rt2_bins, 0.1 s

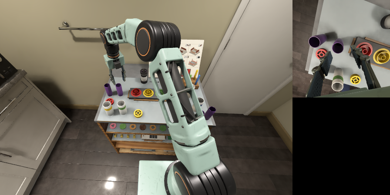R 579 326 159, 4 3 -100, 53 -85 0, 58. Base. Camera -3 136 685, 64 1 -77, 2 -100 0

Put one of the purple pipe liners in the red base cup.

0 128 142 128 129 127 134 149 128 128 128
